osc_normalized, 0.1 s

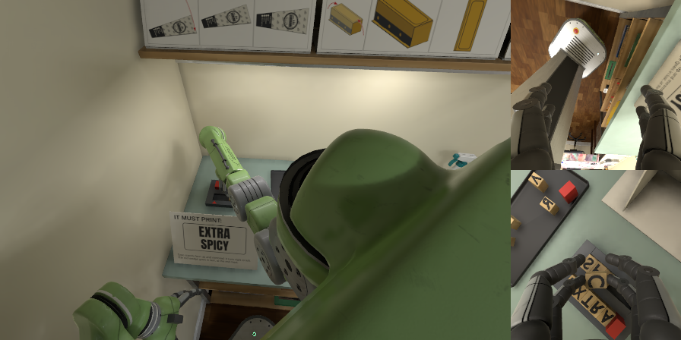R 471 -409 906, -40 1 -92, 22 97 -8, 28, tips 18 -22 146, 18 22 147, -18 23 147, -18 -23 147. L 250 1 968, -22 -21 -95, 69 -72 0, 126, tips 18 74 147, 18 -74 147, -18 -74 147, -18 74 147. Base. Head -50 49. Camera 83 -61 1631, 42 -51 -75, -77 -64 0

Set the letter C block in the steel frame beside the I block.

[0.030, 0.014, 0.000, -0.009, 0.001, 0.194, 0.55, 0.000, 0.000, 0.000, 0.000, 0.000, 0.000, 0.000, 0.000, 0.000, 0.000, 0.008, -0.001, 0.000, 0.000, 0.000, 0.000, 0.000, 0.000, -1.00, 0.000, 0.000, 0.000, 0.000, 0.000, 0.000, 0.000, 0.000, 0.000, 0.000, 0.000, 0.000, 0.000, 0.000, 0.000, 0.000, 0.000]
